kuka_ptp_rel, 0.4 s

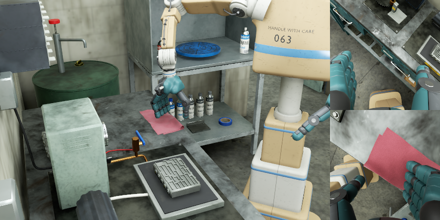R joints -40 82 118 74 -55 116, 208 -497 61, 3 11 -99, -17 -98 -11, 103, tips 0 -66 180, 43 63 183, 14 63 183, -14 63 183, -43 63 183. L joints 27 11 113 20 -103 108, 595 176 248, 53 -21 -82, -6 -98 21, 156, tips 0 97 180, 43 -93 183, 14 -93 183, -14 -93 183, -43 -93 183. Torso joints 677. Camera 1656 127 837, -82 -38 -44, -41 91 -2

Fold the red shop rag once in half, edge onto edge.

R: PTP_REL {A1 -0.98, A2 1.68, A3 -4.28, A4 2.19, A5 4.64, A6 20.43}
R: GRIP(103.5)
